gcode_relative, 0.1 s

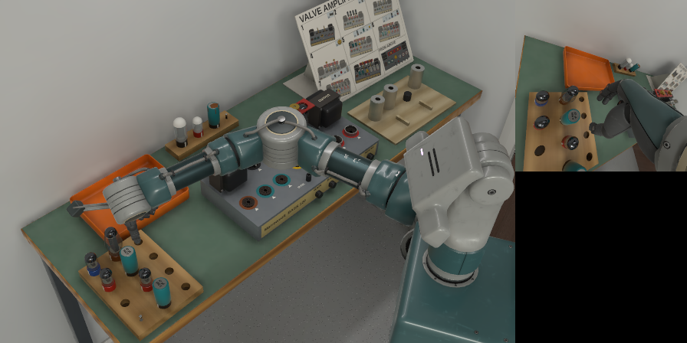R 677 -125 157, -3 -1 -100, 45 -89 0, 49, tips 15 15 125, 24 79 126, 7 78 125, -10 40 66, -22 39 60. Base. Camera 151 604 1175, 23 -67 -70, -95 -32 0

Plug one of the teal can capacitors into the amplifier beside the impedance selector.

G91 G1 X4.5 Y7.3 Z-11.5 A0.1 B-0.1 C-3.0 S48.6
